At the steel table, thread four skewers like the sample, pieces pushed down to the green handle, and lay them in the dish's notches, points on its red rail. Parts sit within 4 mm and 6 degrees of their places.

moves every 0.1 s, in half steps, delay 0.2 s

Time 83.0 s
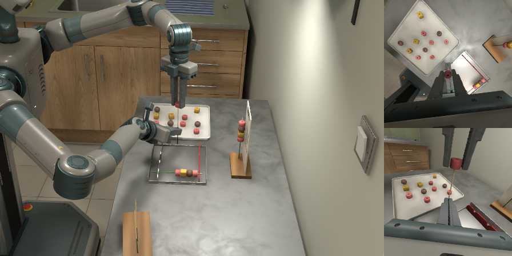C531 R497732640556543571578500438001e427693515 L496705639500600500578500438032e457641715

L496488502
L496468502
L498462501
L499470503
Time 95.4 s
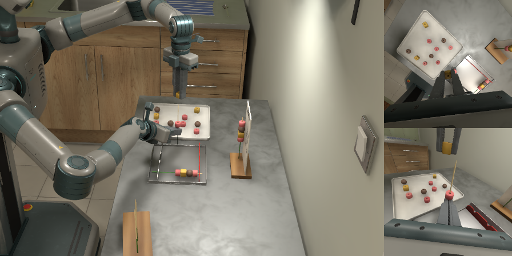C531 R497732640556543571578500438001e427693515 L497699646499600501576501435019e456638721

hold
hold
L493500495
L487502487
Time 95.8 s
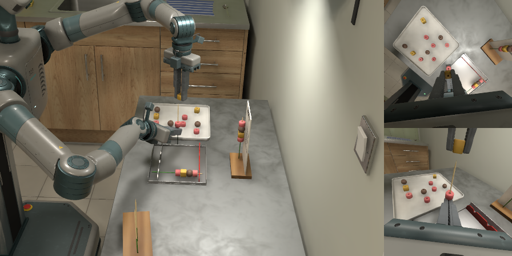C531 R497732640556543571578500438001e427693515 L498698641500600500579500438019e456637715

L485504483
L487508488
L493516495
L496522500498500501500
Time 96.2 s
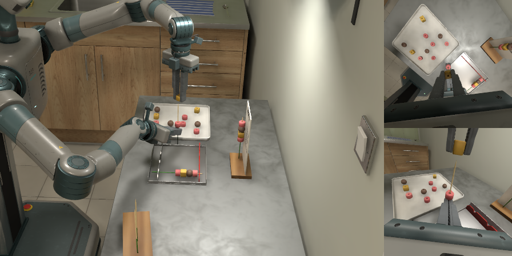C531 R497732640556543571578500438001e427693515 L496699640500600500579500438019e456637714

L498528501
L498528501
L498520501
hold
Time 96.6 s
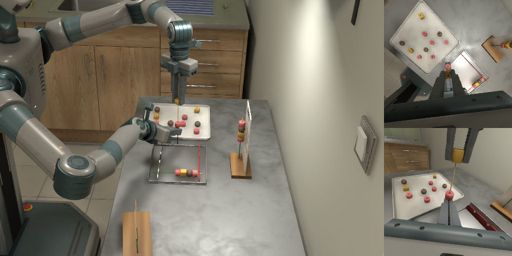C531 R497732640556543571578500438001e427693515 L496702639500600500579500438019e457639714

hold
hold
L499500503
hold
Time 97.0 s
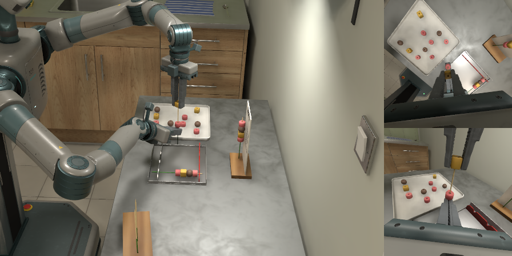C531 R497732640556543571578500438001e427693515 L496705638500600500579500438019e457640715

hold
L499500503500500500510
hold
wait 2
L498494501
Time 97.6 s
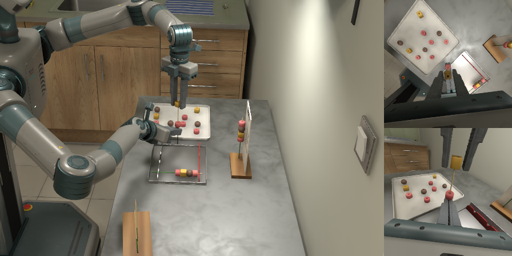C531 R497732640556543571578500438001e427693515 L496705639499600500579500438029e457641715

L496474502
L496456502
L496458502
hold
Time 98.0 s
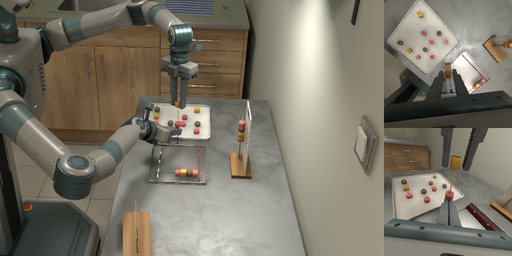C531 R497732640556543571578500438001e427693515 L496704639499600500579500438029e457640715

L499490503
hold
hold
hold
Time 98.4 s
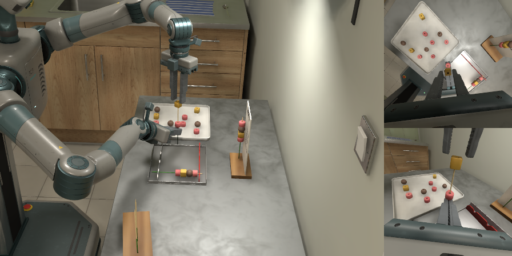C531 R497732640556543571578500438001e427693515 L496699638499600500579500438029e456638714

L498498501500500500479
hold
hold
hold
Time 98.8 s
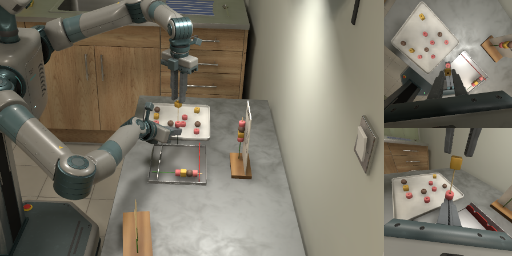C531 R497732640556543571578500438001e427693515 L496699639499600500579500438009e456638714

L497506504
L497520504
L499534503
L499538503e505518502
L499542503
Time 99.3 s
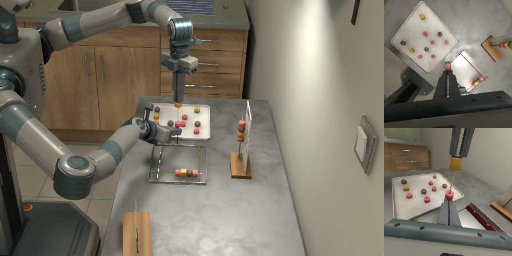C531 R497732640556543571578500438001e427693515 L496700639499600500579500438006e457638714

L499546503
L501550502
L502552504
L502552504
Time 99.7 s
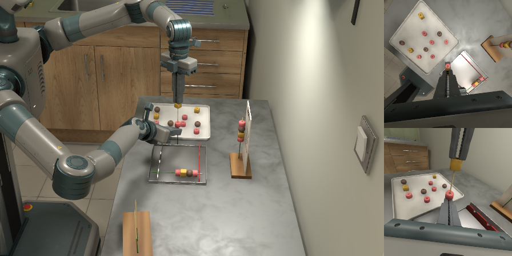C531 R497732640557543570578500438001e427694515 L495701639500600499579499438006e457639715

L500554504
L500554504
L499556503
L499556503
